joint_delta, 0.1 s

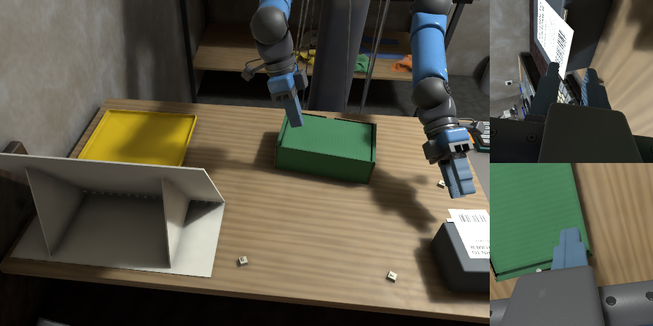R joints -6 19 87 20 -92 -77, 588 -84 138, 18 36 -91, 98 -10 16, 0. L joints -2 13 70 -43 -32 -44, 684 278 91, 80 34 -49, -49 -10 -87, 28. Torso joints 758. Base. Camera 1292 -43 683, -69 -16 -70, -22 97 0

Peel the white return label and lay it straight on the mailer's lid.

R500500500500500500501 L500510482491506511500 B500500500
